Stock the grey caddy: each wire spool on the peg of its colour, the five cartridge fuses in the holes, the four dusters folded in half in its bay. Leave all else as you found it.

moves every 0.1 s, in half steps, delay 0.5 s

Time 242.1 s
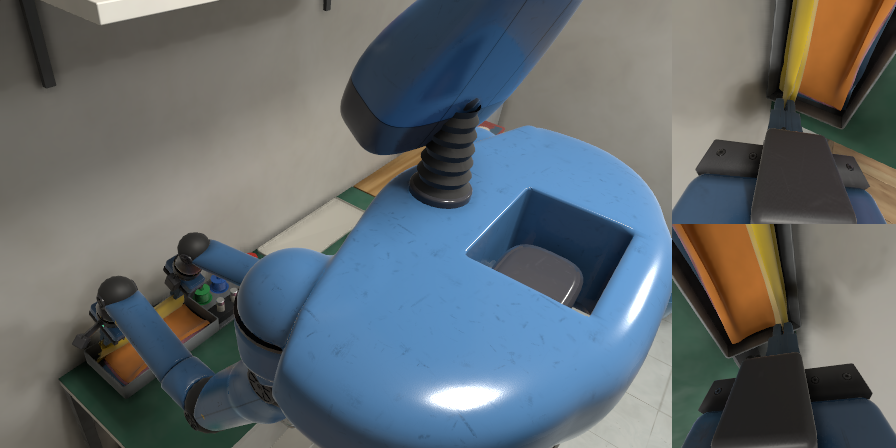C536 R414749500467591526429458556002e509700460 L383749461467591525571542443003e460706392

R518522486494500492500 L518522488492500492500
R518522486492500492500 L516522486492500492500
R516522488492500490500 L516520488494500492500
R515520489494500490500 L516520488494498492500
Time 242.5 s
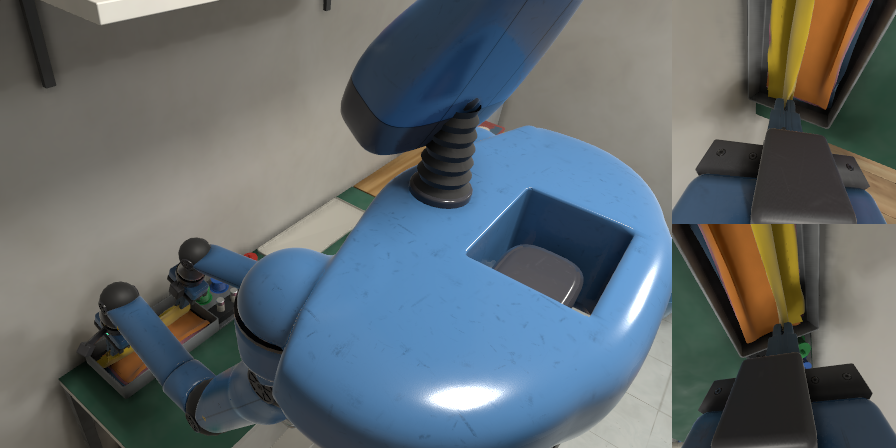C536 R419755497474594520426467558002e510701460 L388755458474594520574533441003e461707391

R516518488494500492500 L516518488494498492500
R516516488493500494500 L513516489494500492500
R513514489496500493500 L513514489496500493500
R513512491496500493500 L513512489496500493500
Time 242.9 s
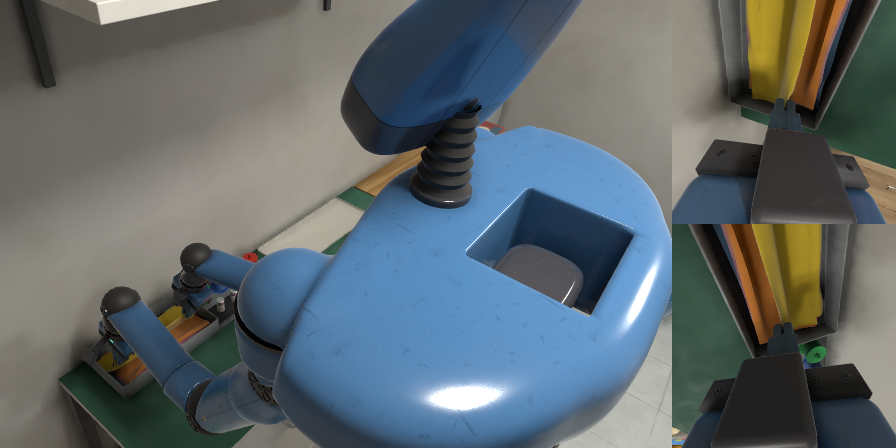C536 R422759494479597516424474560002e510701460 L391759455479597515575526440003e461707391

R510510492495500495500 L513510491495500495500
R510506494497500497500 L508506494497500497500
R505502497499500498500
R502500499 L502500499
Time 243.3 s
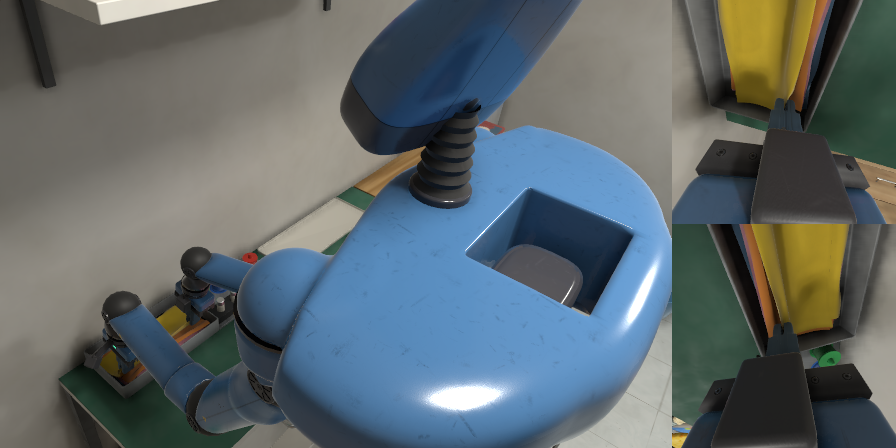C536 R425763492485598511423481561002e510701460 L394763453485598511577519439003e461707391

hold
hold
hold
R500500500500500500513 L500500500500500500512
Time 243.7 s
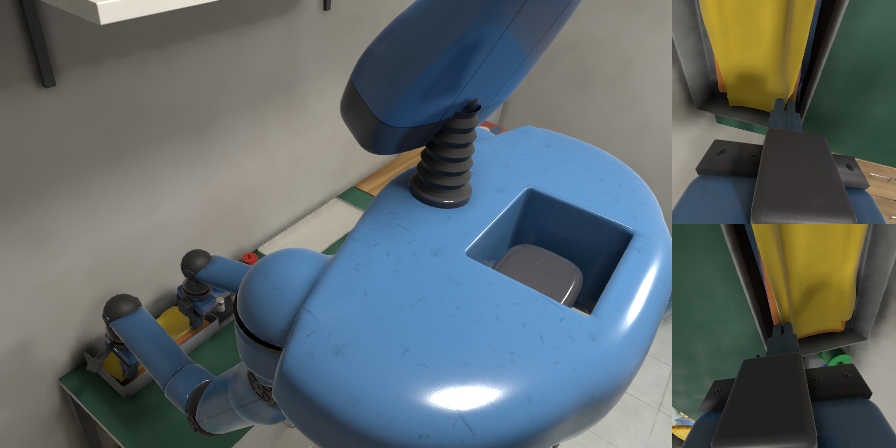C536 R427765490488599509422486561002e510701460 L396765451488599509578514439003e461707391

hold
L500498500
hold
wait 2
R500484500 L500486500
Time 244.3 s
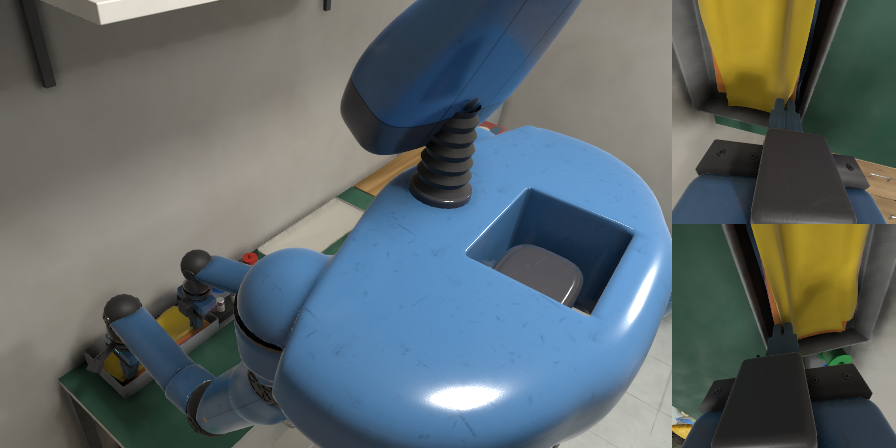C536 R428765490489599508422486561005e510701460 L397766451488599509578514439004e461707391

R502470499 L501470498
R502460499 L503460497
R503456497500500500505 L505456497500500500505
R505456495501500502500 L505456497
R508458494503500503517 L508456494503500503517
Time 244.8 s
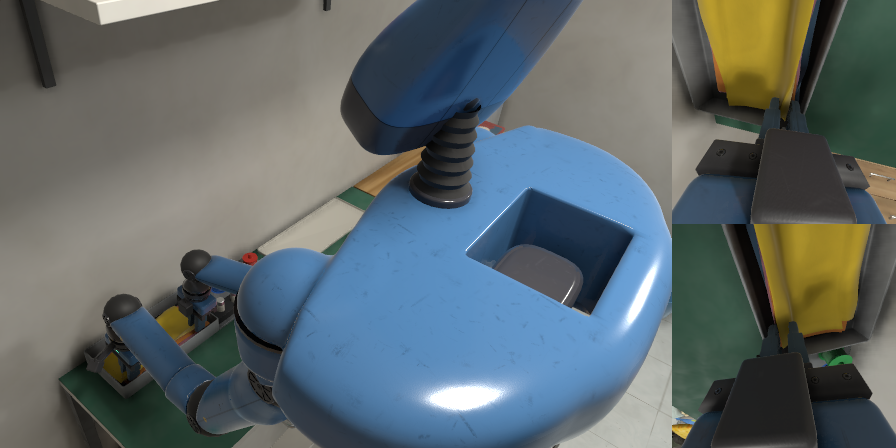C536 R428765490489599508422486561015e510701460 L397765451488599508578514439015e461707391

R510456492505500505500 L511456490506500508500
R513456489506500510526 L514458487506500510515
R518460486508500510500 L518460488506500510500
R521464485508500510514 L520464487508500508514
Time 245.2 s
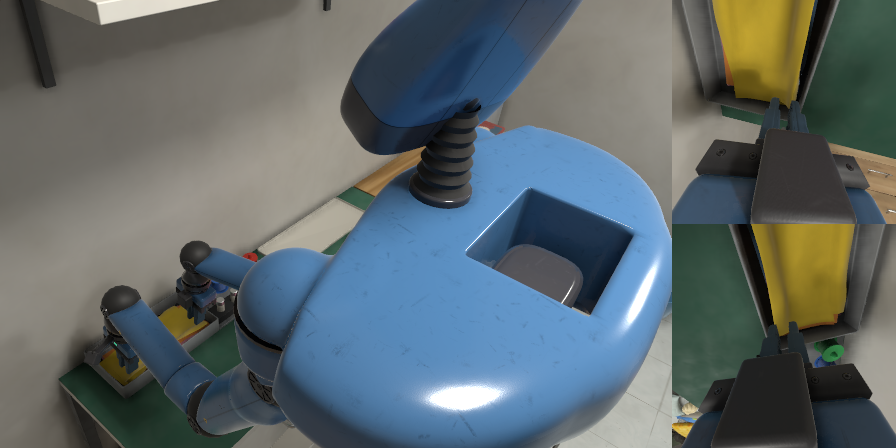C536 R428757490489599509422486561015e510701460 L397757450488599509578515439015e462707391

R523468483508500510500 L522468481508500508500
R529472483508500508517 L523472475508500510516
R536474482508500508500 L525474469508500510500
R540474482508500510516 L528474464508500510515
